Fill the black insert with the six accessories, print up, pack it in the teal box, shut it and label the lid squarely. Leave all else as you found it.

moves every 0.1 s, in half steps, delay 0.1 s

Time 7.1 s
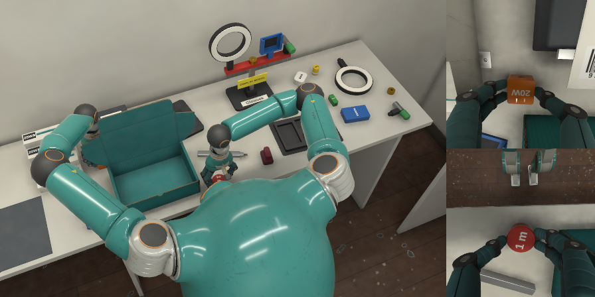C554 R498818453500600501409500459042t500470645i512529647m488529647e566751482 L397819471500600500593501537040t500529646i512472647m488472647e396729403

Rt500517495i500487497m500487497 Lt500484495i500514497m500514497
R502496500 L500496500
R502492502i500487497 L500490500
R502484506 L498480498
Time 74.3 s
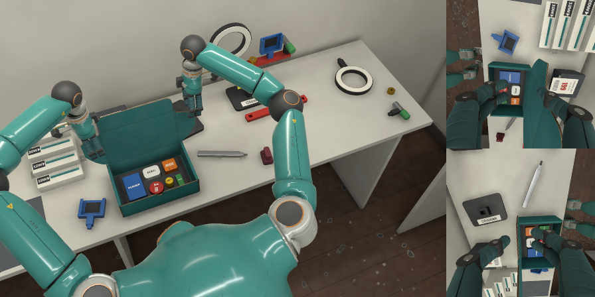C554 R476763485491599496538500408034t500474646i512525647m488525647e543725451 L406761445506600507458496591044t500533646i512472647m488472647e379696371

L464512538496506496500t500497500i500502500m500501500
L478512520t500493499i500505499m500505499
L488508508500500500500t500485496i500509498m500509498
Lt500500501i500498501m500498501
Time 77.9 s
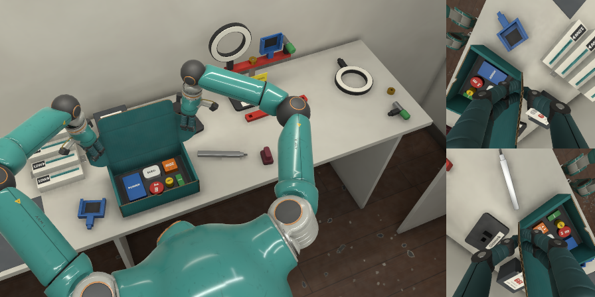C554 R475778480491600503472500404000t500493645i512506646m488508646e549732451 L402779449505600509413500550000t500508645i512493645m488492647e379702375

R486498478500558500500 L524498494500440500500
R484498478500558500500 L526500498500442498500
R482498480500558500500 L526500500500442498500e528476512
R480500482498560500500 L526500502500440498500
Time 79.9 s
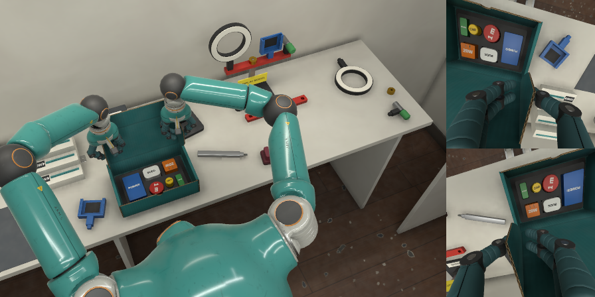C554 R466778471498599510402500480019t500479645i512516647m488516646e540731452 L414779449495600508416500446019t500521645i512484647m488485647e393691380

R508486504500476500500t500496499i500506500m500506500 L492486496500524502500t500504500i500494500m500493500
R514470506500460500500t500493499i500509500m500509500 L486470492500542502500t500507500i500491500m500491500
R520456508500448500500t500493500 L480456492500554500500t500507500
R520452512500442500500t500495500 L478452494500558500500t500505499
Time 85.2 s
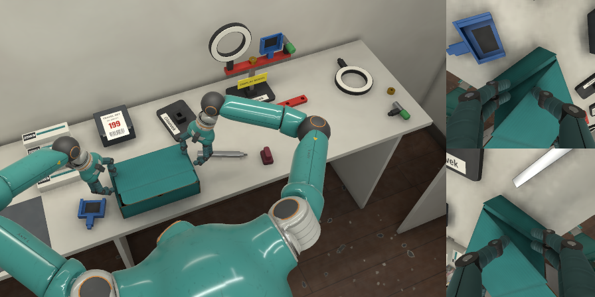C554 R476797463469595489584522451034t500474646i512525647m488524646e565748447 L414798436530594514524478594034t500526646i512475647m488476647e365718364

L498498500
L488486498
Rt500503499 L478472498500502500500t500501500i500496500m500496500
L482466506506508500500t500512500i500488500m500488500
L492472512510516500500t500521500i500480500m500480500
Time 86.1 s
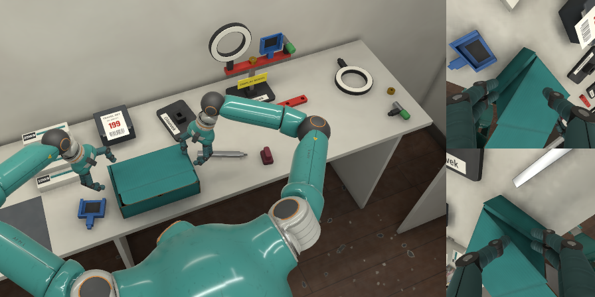C554 R476797463469595489584522451033t500474645i512525647m488524646e565748447 L411788440535592520547464581080t500549646i512452647m488452647e363718361

L516484532528548502500
R500502500498500500500 L522486534530546500500i500499500e504514514
L526488540530546500500
L528492544530544500500
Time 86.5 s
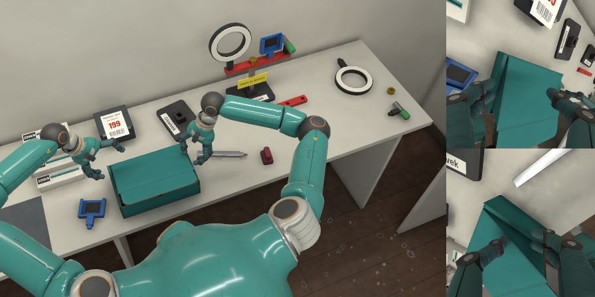C554 R476797463469595489584521450033t500475646i512525647m488524646e565748447 L415785447542587525569451554084t500552645i512450647m488450647e364721363

L536500550532544498500
L541508556534544498500
L547522558534542500500
R502500500 L553534556534540504500
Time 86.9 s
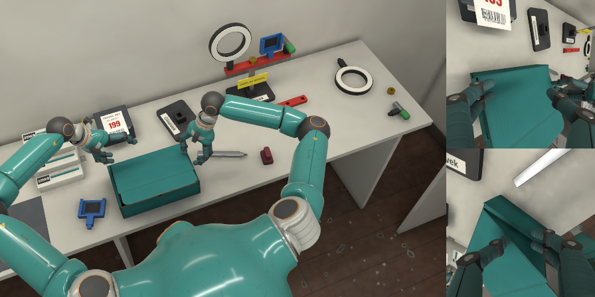C554 R476797463469594489584521450033t500475646i512525647m488524646e565748448 L422785458553580529580442515085t500552645i512450647m488450647e367729371

R510488508t500502499 L554544547532538506500
R518472514t500506499i500495500m500496500 L552548536530534506500
R518462510500502500500t500505500i500489500m500490500 L540548522524524506500
R516456500500502498500t500503499i500497499m500498499 L526544508514514504500
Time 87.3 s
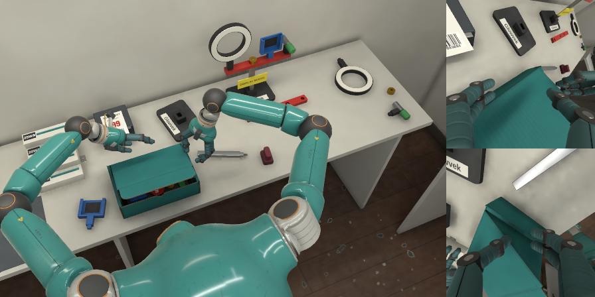C554 R478794464469595488584521450030t500477645i512524647m488524646e567747447 L434793468559574531580445478085t500552645i512450647m488450647e374740380

R518436490496502496500t500506498i500495498m500495498 L514536496506506502500
R522418484494502496500t500502500i500496500m500497500 L506528490
R520410476492504494500t500502501i500496501m500497501e506450500 L504514488
R512412466492508492500t500501502i500497501e494448502 L504506490
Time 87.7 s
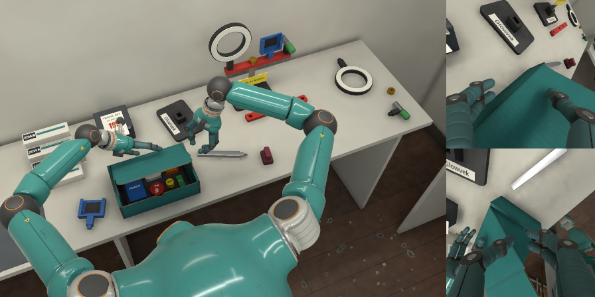C554 R483778462471595486583518448017t500483644i512516646m488517646e569737447 L438802468560573532580448469085t500552645i512450647m488450647e376746380

R494420454490514488500t500500501i500499499m500500501e478454506
R479432442490522484500t500507498i500494498m500495499
R463448432492530480500t500502500i500499500m500498500
R453462426494534478500t500505498i500497499m500496498
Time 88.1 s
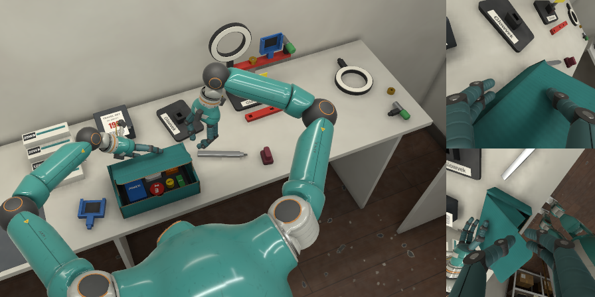C554 R482763452477596483578508438014t500484645i512514646m488516647e565730448 L439802467560573533580448469085t500552645i512450647m488450647e375746380

R445478423494534478500t500499501i500502501m500500501
R441490421494534480500
R437504423494530484500t500498501m500501501
R439514429494526488500e424486499
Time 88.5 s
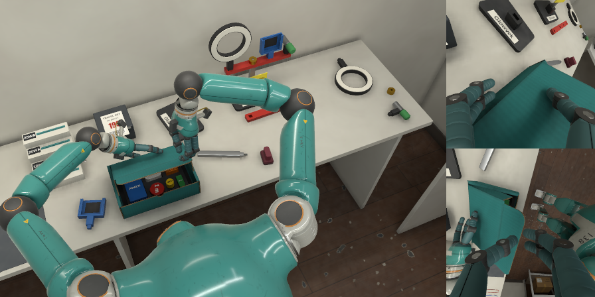C554 R470757436488598484560494420010t500486645i512513646m488514647e548723451 L439802467560573532580448469085t500552645i512450647m488450647e375746380

R443526441494526490500
R454530452492524492500
R468528470494520494500
R482518486498514496500
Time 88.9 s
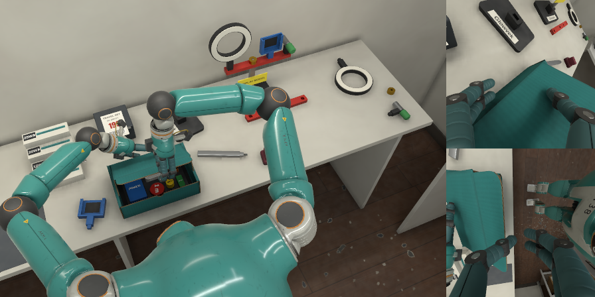C554 R458762422493598481543486411012t500485645i512513646m488514647e533722450 L439802467560573532580448469085t500552645i512450647m488450647e375746380

R492508494
hold
hold
hold
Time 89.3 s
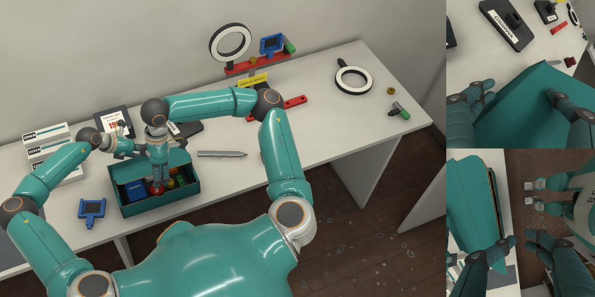C554 R456764420493598480537484408012t500485645i512513646m488514647e530723450 L439802467560573532580448469085t500552645i512450647m488450647e375746380

R500514500502500502500
R500528498506500504500
R500534498508500504500
R498532500506500504500
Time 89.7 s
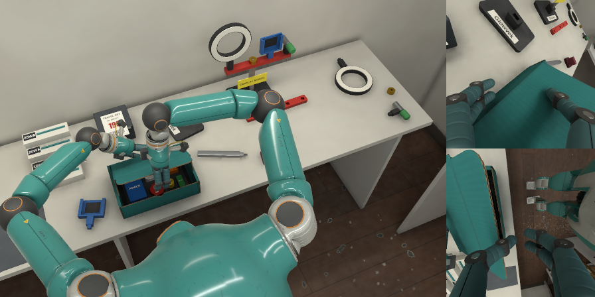C554 R456769420491598484537488408012t500485645i512513646m488514647e531725450 L439802467560573532580448469085t500552645i512450647m488450647e375746380

R500532496504500504500
R502532494506500502500
R504534492508500502500t500496501
R504534490508500504500t500495502e504506502
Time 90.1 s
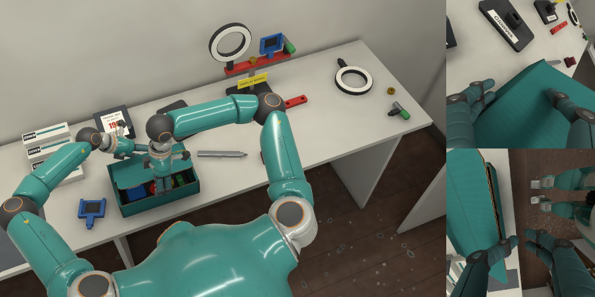C554 R456775418489599488538493408008t500489644i512513646m488514647e532727451 L439802467560573533580448469085t500552645i512450647m488450647e375746380

R504534490508502504500t500494502
R502534490508502504500t500493502
R502534492510500504500t500493502
R500534496510500504500t500492502 Lm500501499
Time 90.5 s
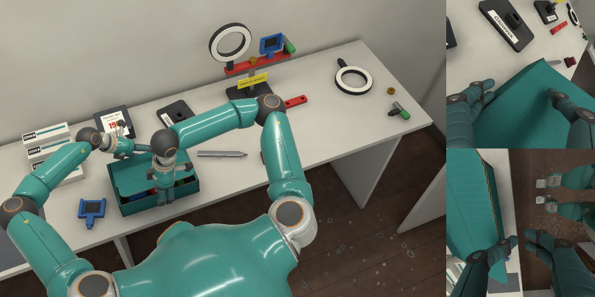C554 R457782416486599495537501407009t500488644i512513646m488514647e532729451 L439802467560573533580448469086t500552645i512450647m488448647e375746380

R500534500510500504500t500492503
R500536502508500502500 Lm500503500
R496536510506500502500t500492503
R492534516504500502500t500491503 Lm500506500
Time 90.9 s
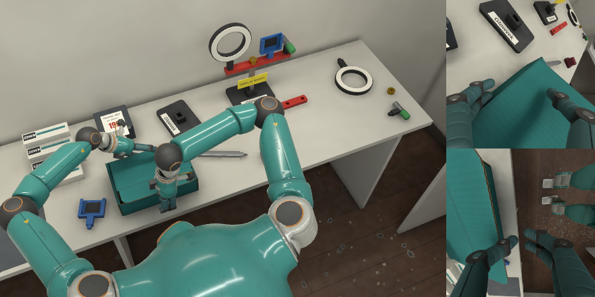C554 R457789415484599502538508408009t500488645i512513646m488514647e531732451 L438802467560573533580449468087t500552645i512450647m488445646e375746380

R492532520506502502500 Lm500509501
R490532522510502504500t500487503 Lm500511501
R490528520512500506500t500485504 L506504492m500515501
R490522520510500504500t500482504 Lm500517502
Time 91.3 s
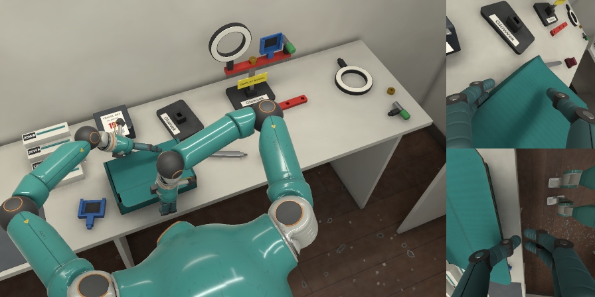C554 R456795417481598508537515408004t500492643i512513646m488514647e531735451 L437801468560573534580450467090t500552645i512450647m488439645e375746380

R490514520506502502500t500480505 Lm500520502
Rt500478505 Lm500522502
Rt500476506 Lm500524502
Rt500475506 Lm500526502
Rt500474506 Lm500528501
